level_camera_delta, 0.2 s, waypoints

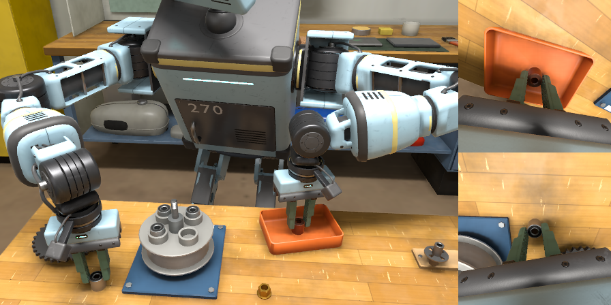R -241 530 494, 1 100 -1, -98 1 -18, 25. L 146 531 639, 0 100 1, -98 0 -20, 24. Base. Camera 1344, 0 49 87, 100 0 0

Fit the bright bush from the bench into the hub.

R500473500500500500475 L500498500500500500518 B500500500
